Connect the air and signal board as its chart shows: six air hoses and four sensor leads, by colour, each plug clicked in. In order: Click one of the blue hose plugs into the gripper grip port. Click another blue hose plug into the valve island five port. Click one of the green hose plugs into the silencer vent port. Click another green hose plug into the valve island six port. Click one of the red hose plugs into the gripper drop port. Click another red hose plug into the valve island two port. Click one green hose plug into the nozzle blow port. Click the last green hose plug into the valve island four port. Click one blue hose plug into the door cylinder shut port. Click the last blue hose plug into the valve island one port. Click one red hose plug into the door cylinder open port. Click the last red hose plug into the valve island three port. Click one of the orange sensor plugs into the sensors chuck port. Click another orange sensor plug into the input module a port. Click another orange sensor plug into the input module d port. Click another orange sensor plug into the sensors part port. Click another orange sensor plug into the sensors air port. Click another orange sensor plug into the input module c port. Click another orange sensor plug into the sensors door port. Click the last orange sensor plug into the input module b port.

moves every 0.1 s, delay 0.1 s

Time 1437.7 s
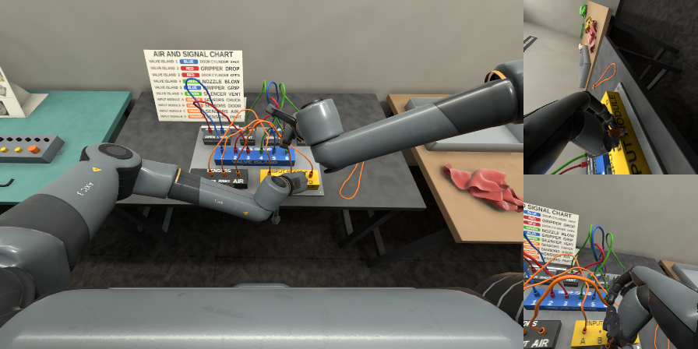C557 R516616355465594507541508591000t517535608i524550609m506545564r486542556e596526299 L522662346483581557403496476005t516464622i524442624m506442625r487446621e427583307 E500557

Lm500514493
hold
hold
hold
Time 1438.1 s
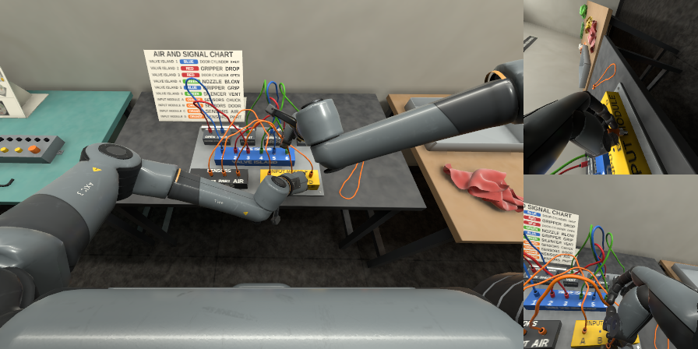C557 R516616355465594507541508591000t517535608i524550609m506545564r486542556e596526299 L522662346483581557403496476005t516463622i525442624m506441625r487447621e427583307 E500557

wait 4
Lt503483494i499511496m500508497
Lt499500500i500501500m500501500
Lt500501500i500499500m500499500r500499500
Lt500501500i500498500m500498500r500498500
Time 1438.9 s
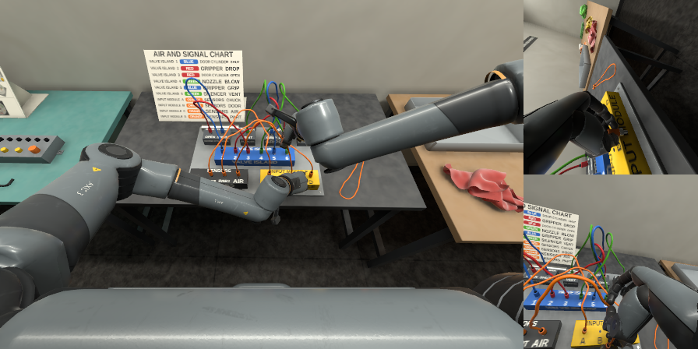C557 R516616355465594507541508591000t517535608i524550609m506545564r486542556e596526299 L522662346483581557403496476007t515465623i525441625m506441626r487447621e427583308 E500557

L500500501t500501499i500498499m500498499r500497500
Lt500502500i500497500m500497500r500496500
Lt501506500i501494500m500494499r499491500
Lt501506501r499489500
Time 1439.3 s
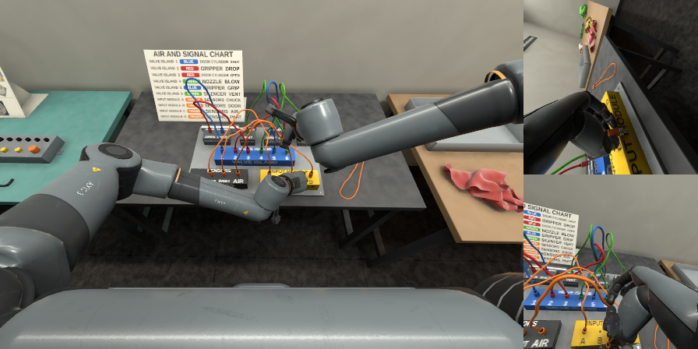C557 R516616355465594507541508591000t517535608i524550609m506545564r486542556e596526299 L522662346483581557403496476012t515467622i525438624m506438625r487444621e427583307 E500557

Li500497500m500497499
hold
hold
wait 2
L500499499
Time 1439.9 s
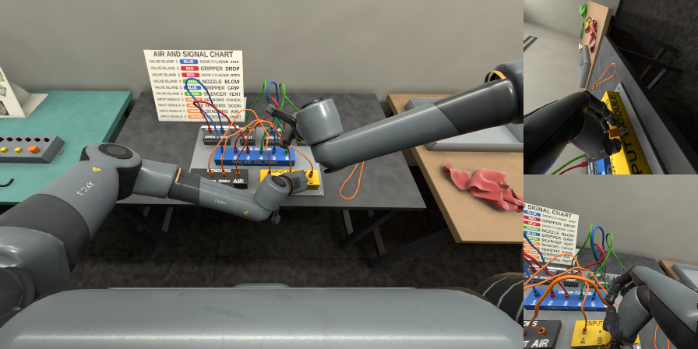C557 R516616355465594507541508591000t517535608i524550609m506545564r486542556e596526299 L522662346483581557403496476022t516473623i525434624m506434624r486434621e427583307 E500557

hold
L500499499
hold
L500500500
hold
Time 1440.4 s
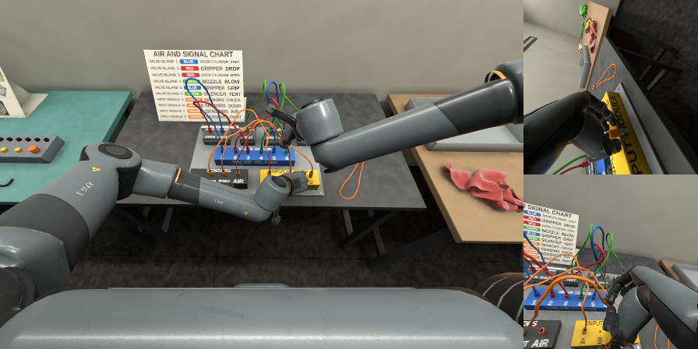C557 R516616355465594507541508591000t517535608i524550609m506545564r486542556e596526299 L522661346483581557403496476022t516473623i525434624m506434624r486434621e427583308 E500557

Lt501495500i500504500m500504500r500505500
hold
Li500504500m500504500r500505500
Lt500497500i500504500m500504500r500505500
Lt500497500i500504500m500504500r500505500
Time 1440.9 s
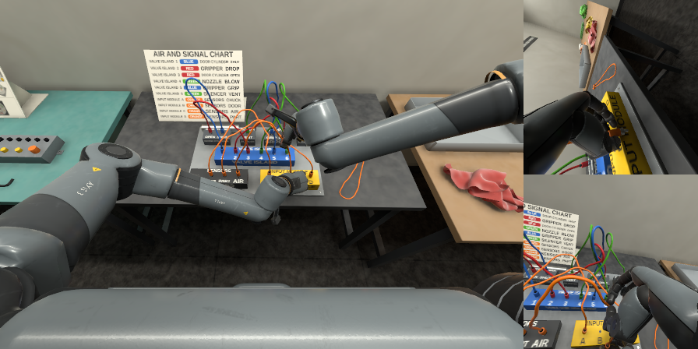C557 R516616355465594507541508591000t517535608i524550609m506545564r486542556e596526299 L522661346483581557403496476014t517468623i525438624m506437624r486438621e427583308 E500557

Lt500497500i500504500m500504500r500505500
Lt500501500i500505500m500504500r500506500
Lt500494498i500503499m500501499r500503500
Lt502479493i499510496m500504498
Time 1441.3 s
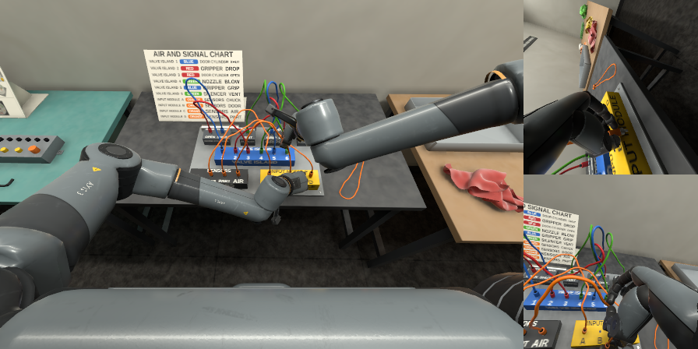C557 R516616355465594507541508591000t517535608i524550609m506545564r486542556e596526299 L522661346483581557403496476009t517467624i525441625m506441625r487444621e427583308 E500557

Lt504466484i499516492m500507496
Lt505465483i499519491m500510495
Li498520491m500513494r500501500
Lm500515494
